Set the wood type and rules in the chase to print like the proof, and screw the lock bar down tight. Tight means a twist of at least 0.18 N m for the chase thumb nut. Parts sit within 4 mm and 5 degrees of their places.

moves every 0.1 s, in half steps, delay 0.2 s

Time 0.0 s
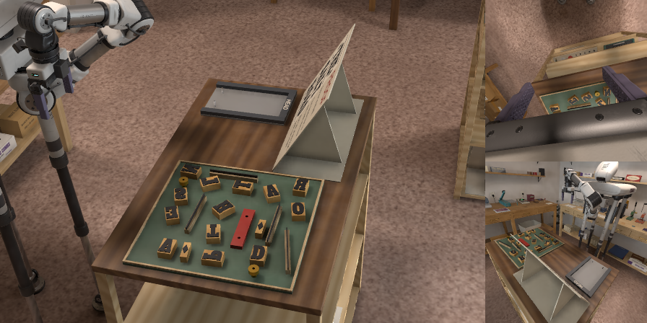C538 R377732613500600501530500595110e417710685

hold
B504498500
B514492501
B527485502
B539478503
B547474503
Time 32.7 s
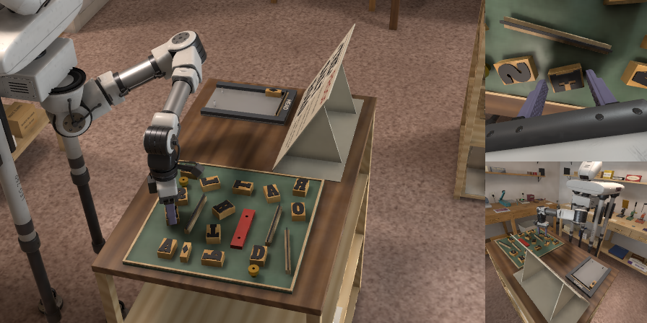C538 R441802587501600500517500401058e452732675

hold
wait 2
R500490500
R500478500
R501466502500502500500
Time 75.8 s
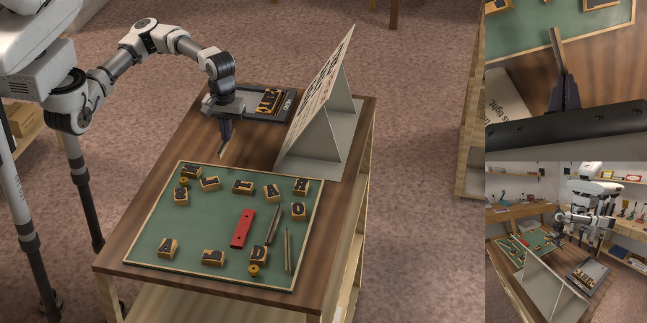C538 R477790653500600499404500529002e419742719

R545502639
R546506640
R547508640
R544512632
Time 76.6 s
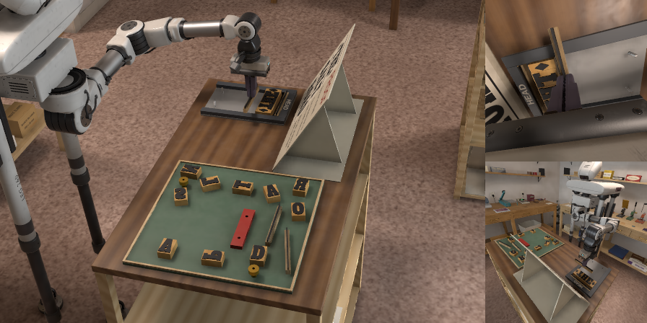C538 R494793711500600499404500529002e406747727

R511506521
hold
hold
hold
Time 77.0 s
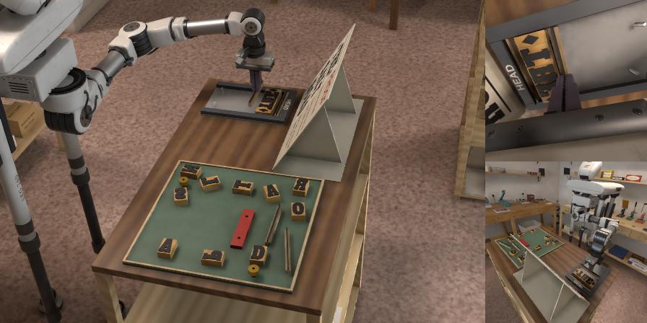C538 R497795720500600500404500529002e408748726

hold
R500506500502498499500
R500512500505498497500
R499514498507500496500
R499514498508500498500
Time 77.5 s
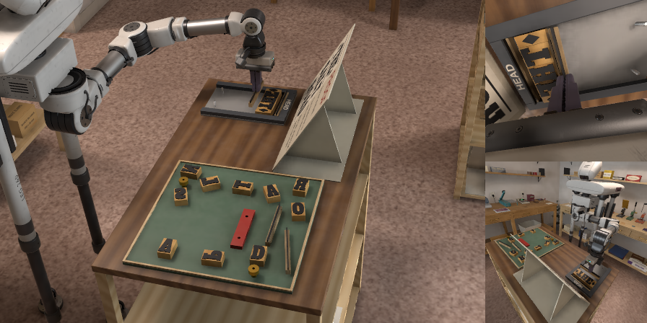C538 R497795720500600501404500529002e408748726

R500514500
R500512500502500499500
R499508498502500499500
R498504496
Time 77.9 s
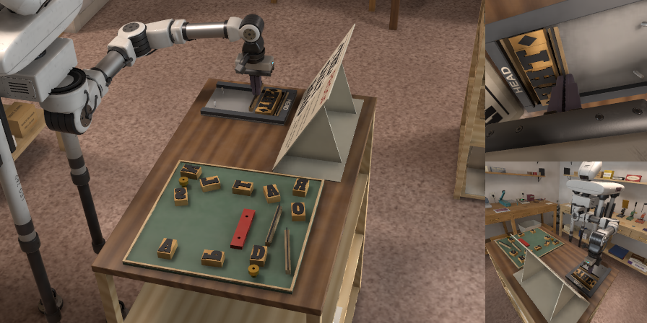C538 R497798719502600506404500529002e407749727

hold
R500502496498500501500
R499504498495500503500
R500508500492500502500
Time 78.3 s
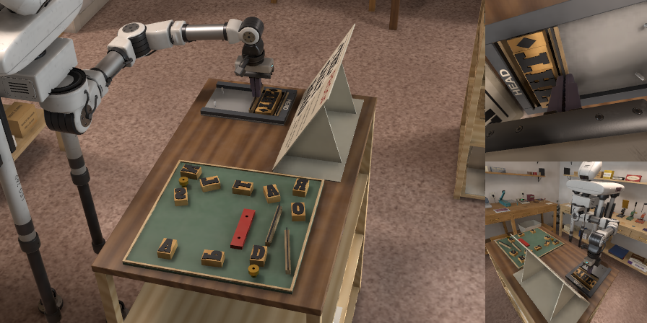C538 R497799719502600506404500529002e407749727

R501512502492500502500
R501512502492500502500
R501510502
R501506502
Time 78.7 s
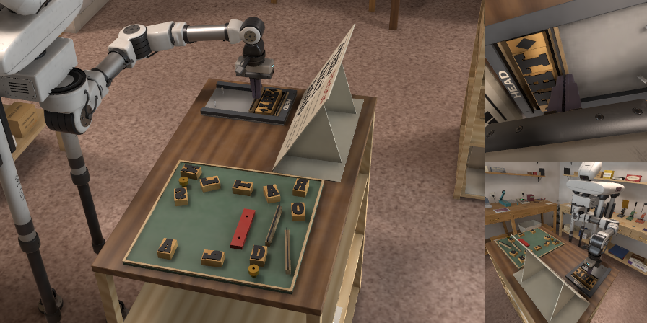C538 R497801719501600502404500529002e407751727

R500504500
hold
R500502500
hold
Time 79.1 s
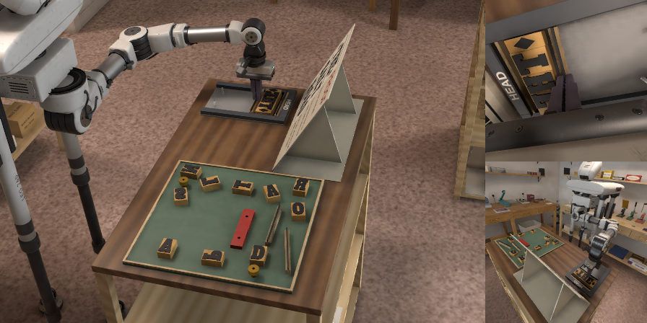C538 R497802719500600499404500529002e408752727

hold
R500500500500500500510
R500500500500500500507
hold
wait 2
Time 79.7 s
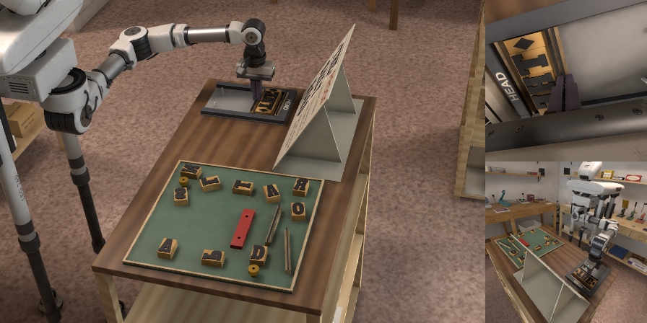C538 R497803719500600499404500529006e408752727

hold
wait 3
R500492500
R499480498
R497468490
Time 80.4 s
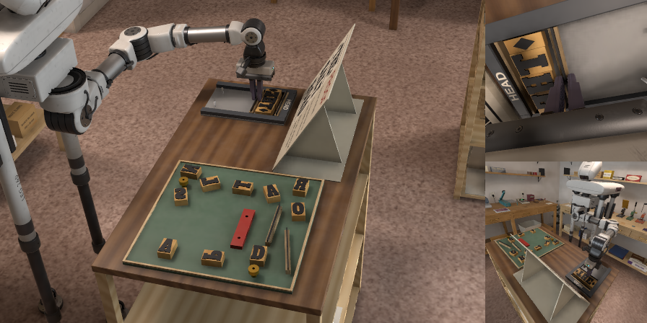C538 R497803719500600499404500529008e408752727

R497462477500500500540e505490497
R496464451500500500540e507492496
R493472423500500500540e506484495
R490484395500500500540e510486493
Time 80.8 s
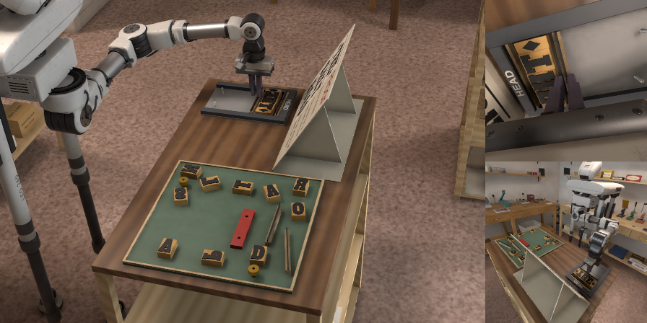C538 R497797717500600499404500529008e408750726

R487494375501498502530e521498489
R486500364e530498485
R485502362
R485500362
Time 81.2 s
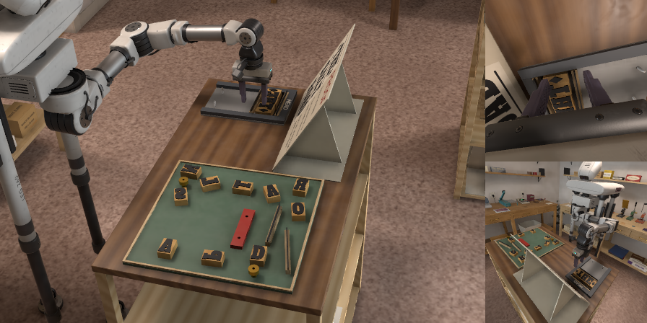C538 R495793696500600500404500528061e411748725

R487500361
R486500360497498499500
R484502360
R485500362
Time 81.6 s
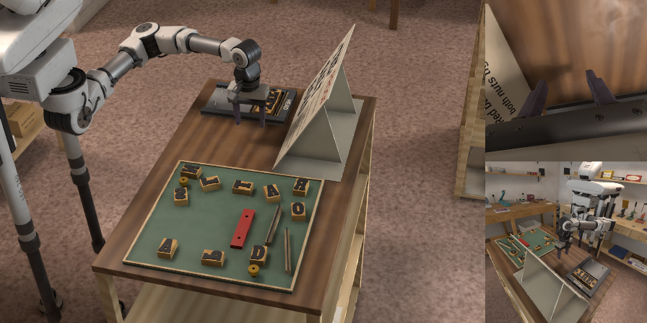C538 R492793666500600501404500528062e420746719

R487502361
R487502366498498501500
R487502377
R488502401
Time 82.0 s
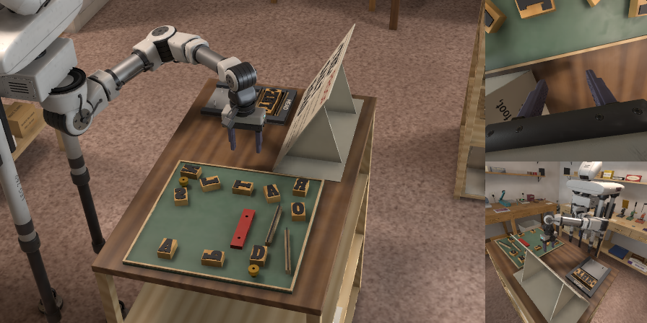C538 R489793636500600500404500527062e434744707

R492504426500500500500
R496502455
R498500479
R499500494
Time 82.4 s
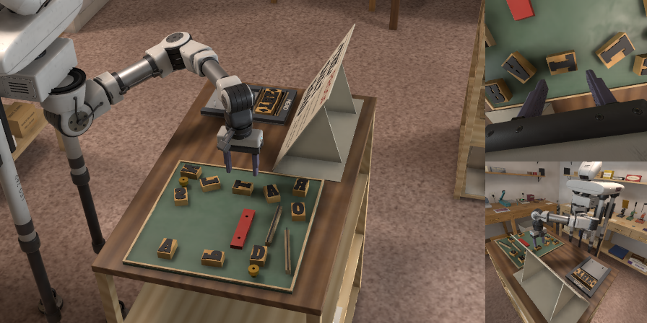C538 R487793616500600500403500526062e445742693

hold
R500500500
hold
R500500500
R500506500
R501512502
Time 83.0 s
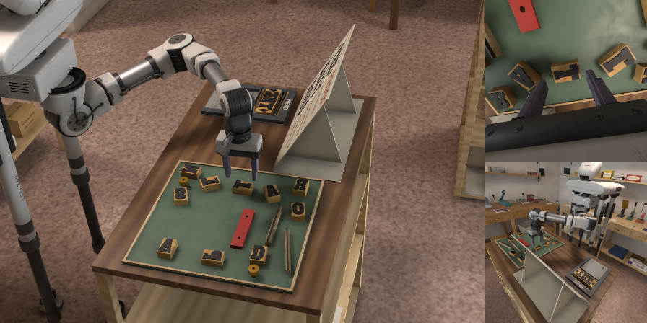C538 R486794611500600500403500526062e446742691

R501518502500502500500
R502524504
R501528502500502500500
R500526500
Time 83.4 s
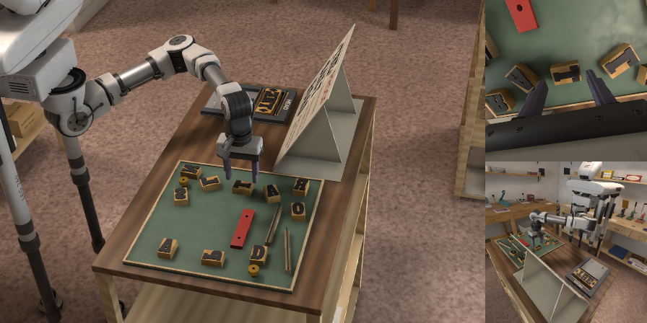C538 R486796611500600500404500526062e446743692

R500520500e503520501
R501514502e500516504
hold
R500502500
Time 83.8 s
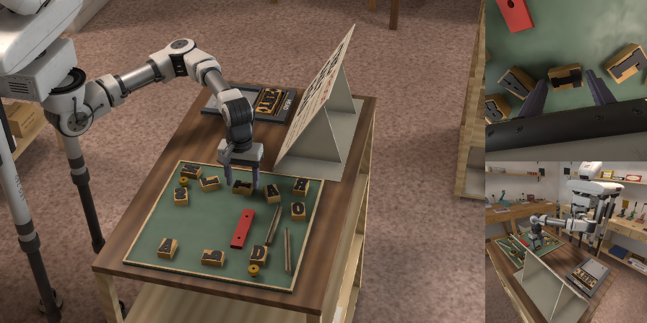C538 R486801612500600500404500527062e447747692

R499500498500502500478
hold
hold
hold
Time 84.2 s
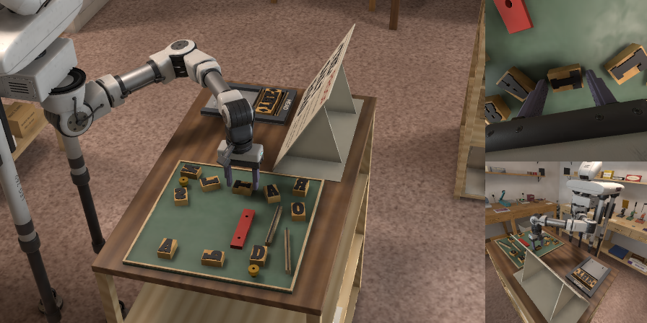C538 R486802612500600500404500528062e447747692

hold
hold
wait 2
R500490500
R501480502
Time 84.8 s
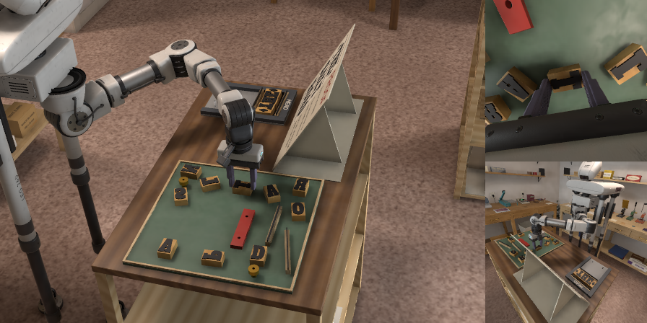C538 R486802612500600500404500528049e447747692

R501466502500498500500
R500458504500494500500
R500458522500484500500
R501464542500470500500
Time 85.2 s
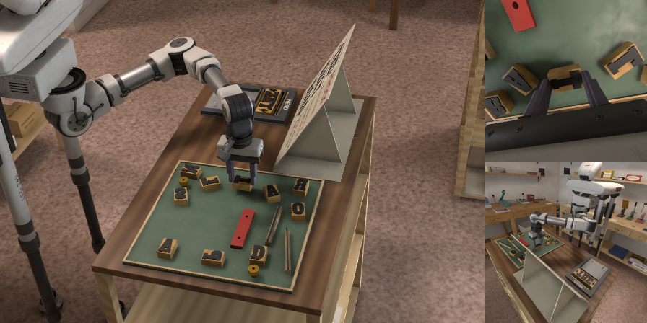C538 R487797612500600500404500527049e446745692

R502476571498448501500
R503488595498430501500
R505496614500416500500
R506498624501408502500
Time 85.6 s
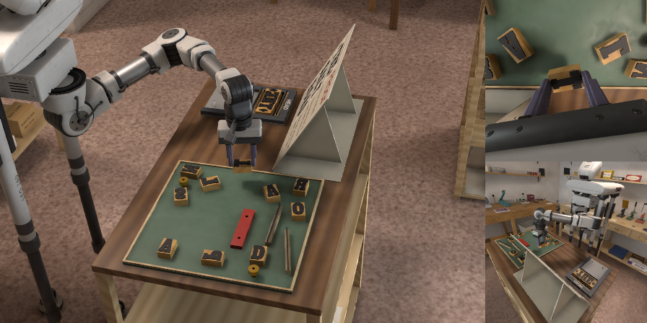C538 R487790623500600499400500497049e441741698

R505500630501406502500
R505500631500404500500
R505500630500404500500
R505500630500404500500
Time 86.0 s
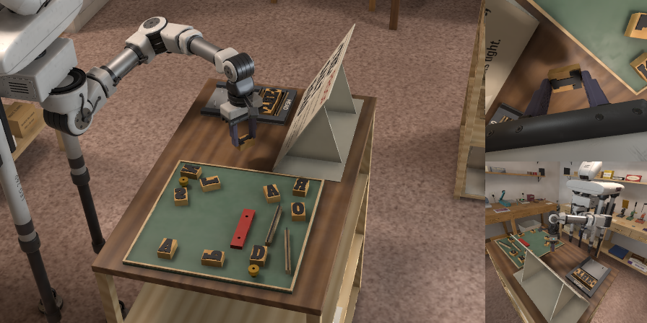C538 R488790650500600500424500435049e427739713

R505500630500404500500
R505500630500404500500
R506500629500404500500
R506500629500404500500
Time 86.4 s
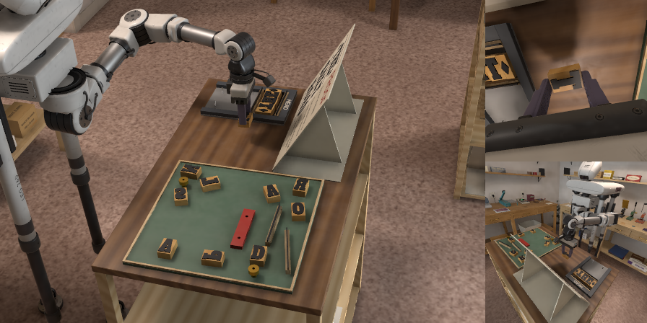C538 R488790675500600500478500402049e412736722

R505504630500404500500
R505508630500406500500
R504512623500410500500e484508508
R504514614500416500500
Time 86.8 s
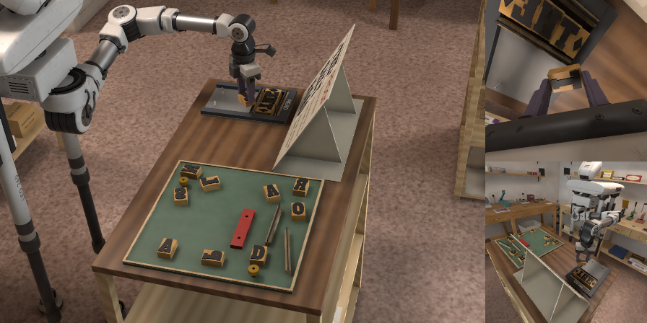C538 R489791706500600500556500417049e402735726

R505514594500430500500
R504512570500448500500
R503510541502468499500
R503506519502486499500
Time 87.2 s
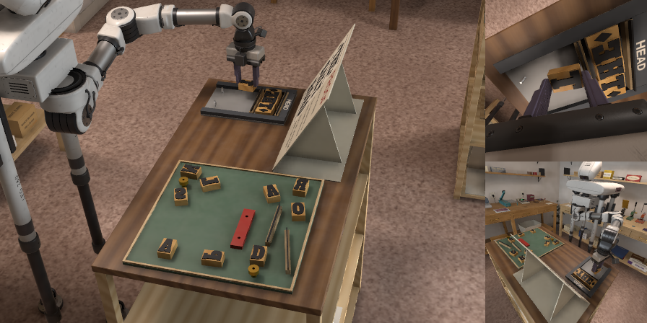C538 R490794729500600499592500461049e400736727

R501504506501496502500
hold
R500500500500500500500
hold
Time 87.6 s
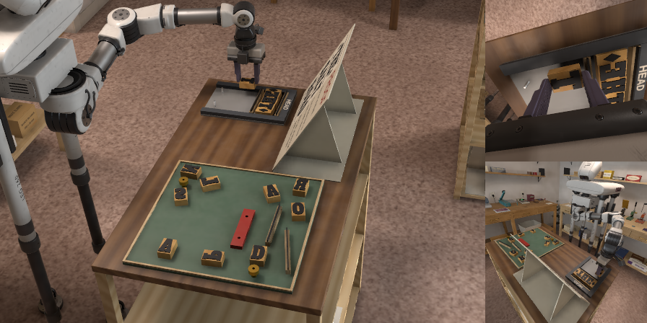C538 R490795733500600500596500471049e400737727

hold
R498504496
R496510496499498498500
R496516497
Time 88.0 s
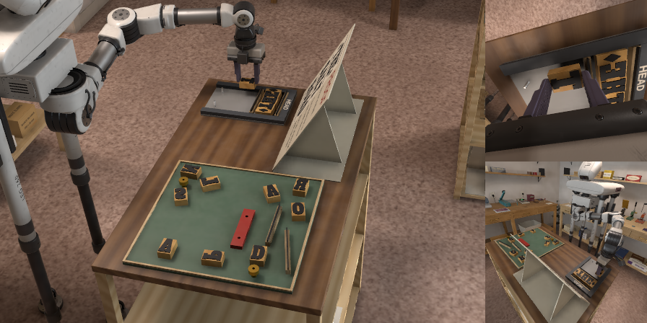C538 R490795733500600500596500471049e400737727

R500520500
R500522500
R500520500
R499516503
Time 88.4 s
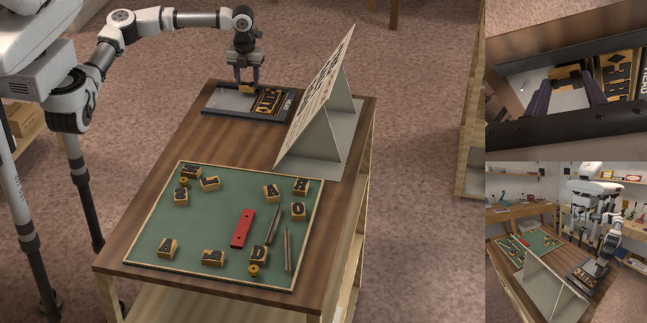C538 R490799732501600499596499472049e399739728

R502514504
R502510504
R501506502
hold
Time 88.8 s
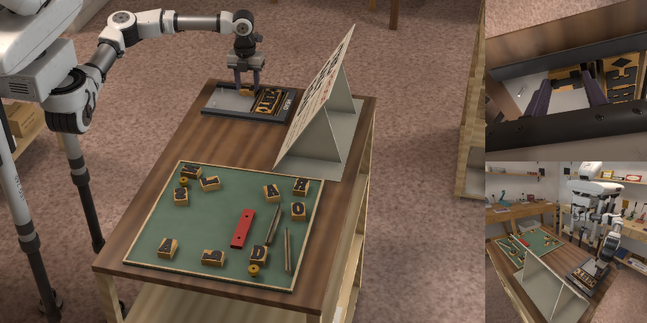C538 R490802733501600499596499472049e399740728

R500502500
R500502500
hold
hold
R500502500500500500510
R500502500500500500505
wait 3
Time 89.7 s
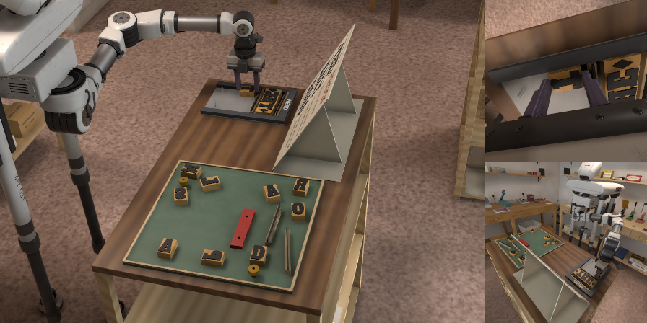C538 R490803733501600500596499472049e400741728

hold
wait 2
R500490500
R500480500
R498470492500506500500
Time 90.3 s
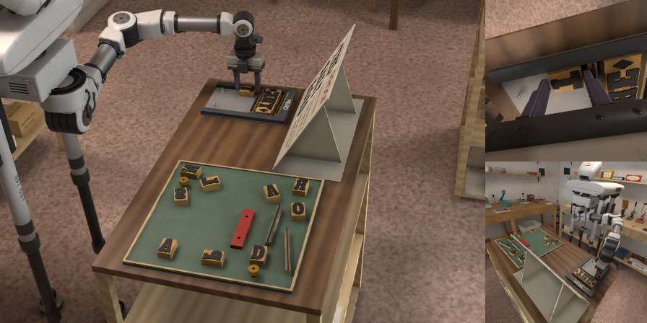C538 R490803733501600500596499472054e400741728

R494464479500514500508
R488464454500528500500
R485468429502546499500
R478482402503562501500
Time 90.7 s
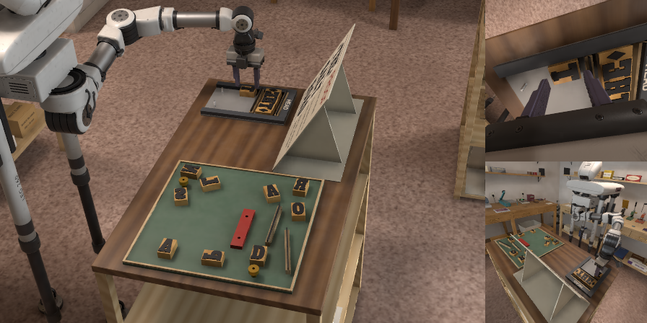C538 R489797731501600500594499467054e399738728

R475494383501574502500
R472500373499582503500
R470502369498584501500
R470500368500584500500
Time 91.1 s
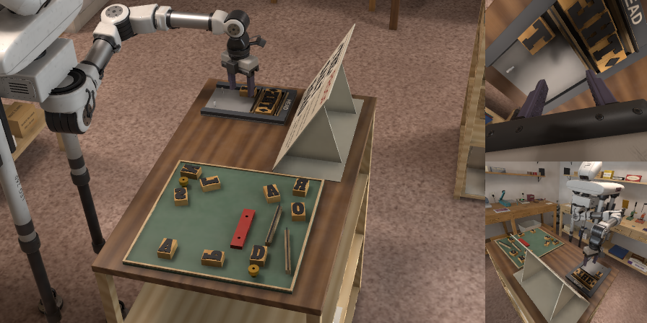C538 R485793711501600501572500430062e396735728

R470500368500584500500e530512494
R470502368501584502500
R470502368499584503500
R470502368498584501500
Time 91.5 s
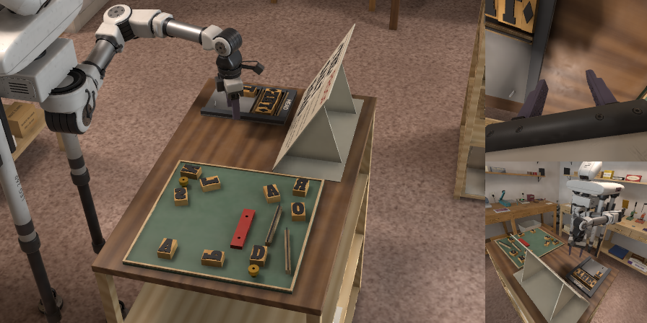C538 R480792687501600500525500403062e400735727

R470500369498584501500
R470502369500584500500
R470502369500582500500
R472502373500580500500
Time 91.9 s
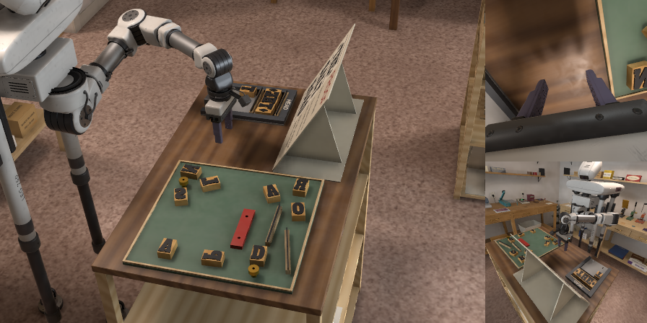C538 R472793655500600500455500410062e412737722

R474502381500574500500
R479504403498560501500
R483504430498544501500
R491502460498526501500
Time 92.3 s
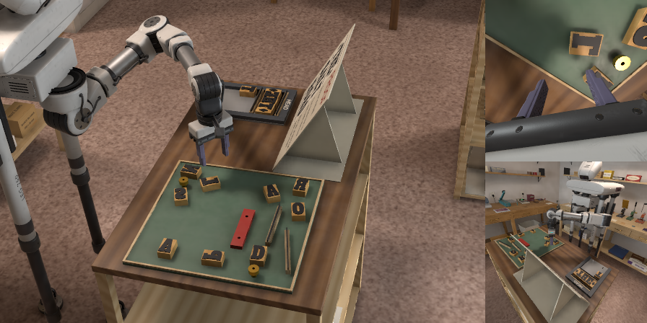C538 R467793628501600501413501451062e430737710

R496502479500514500500
hold
R499500498
hold
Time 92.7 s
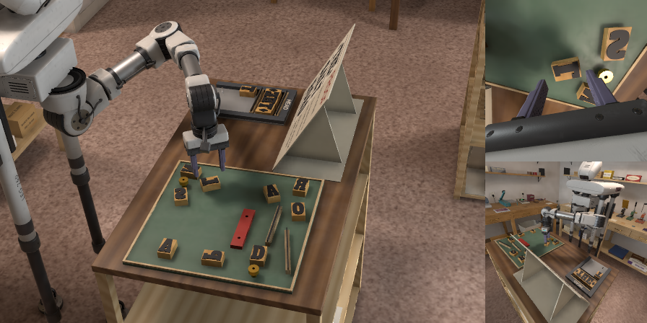C538 R464794617500600500404500473062e437738703

hold
R500504500
R500510500
R501518502
R501524502498502501500
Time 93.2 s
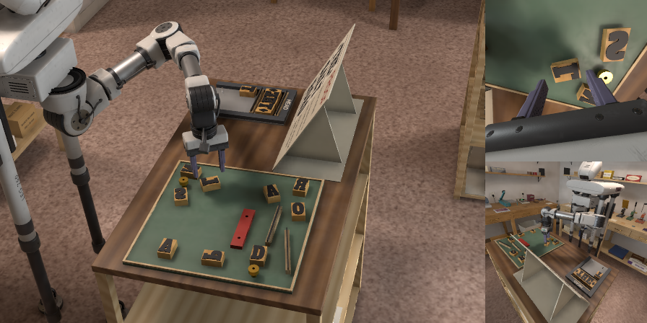C538 R464794617500600500404500473062e437738703

R501528502
R498526501
R500520500
R500514500
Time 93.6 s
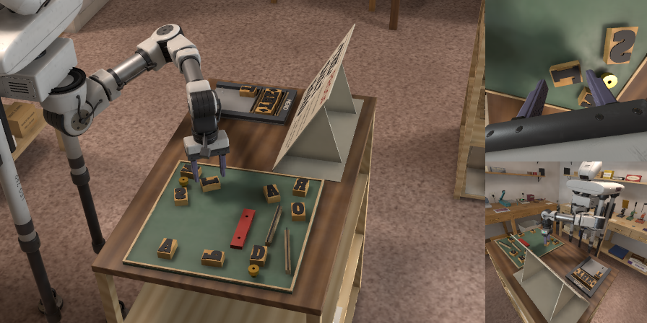C538 R464799617500600499403499474062e437741704

hold
R500502500
R500500500500500500478
hold
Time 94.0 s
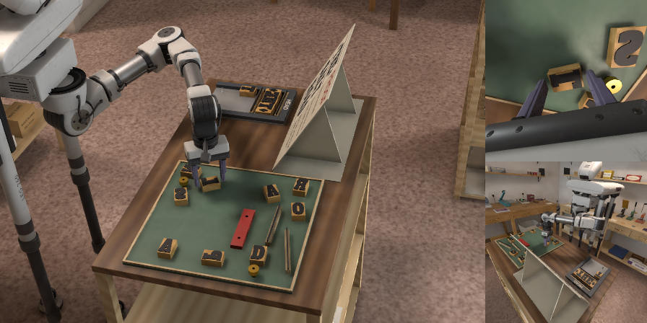C538 R464802617500600499403499474062e437742704

hold
hold
hold
hold
hold
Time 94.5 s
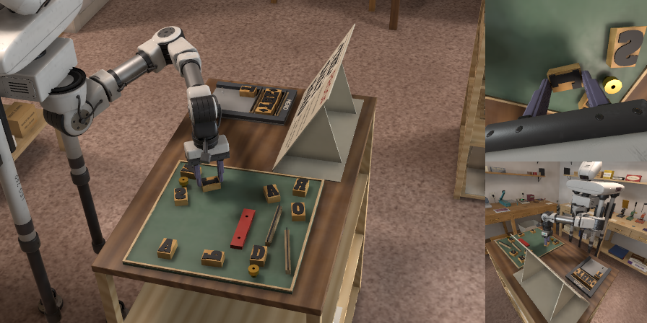C538 R464802617500600499403499474049e437742704

hold
R500490500
R500480500
R501466502
R502458508
R505458524500504500500
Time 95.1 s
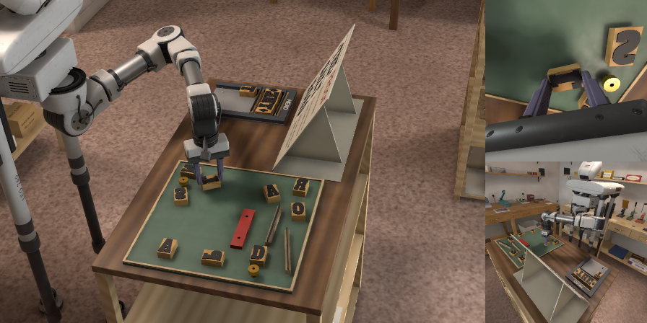C538 R464800617500600499403499474049e437741704

R511464548502508499500e470498530
R518476580502512499500
R525488608500516500500
R530496632500520500500
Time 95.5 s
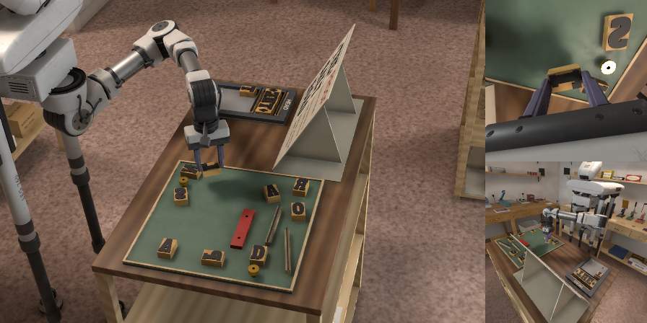C538 R465791623500600500403500477049e433739707

R532500645500522500500
R532500649503522501500
R534500648503522501500e424500540
R534502648502522499500e428486531
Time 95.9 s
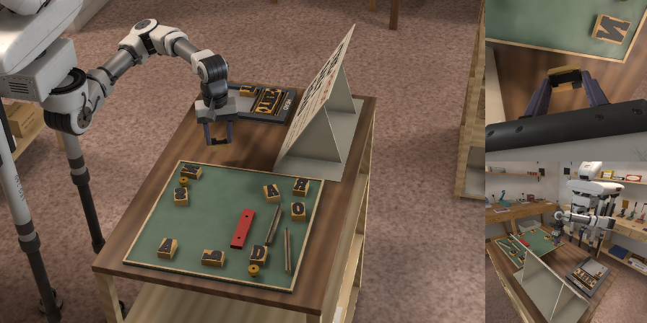C538 R471790650500600499400500491049e417744721

R535502650502522499500e440492523
R535504650502522499500e455506518
R534508648502522499500e469514513
R533510642502522499500e484516508
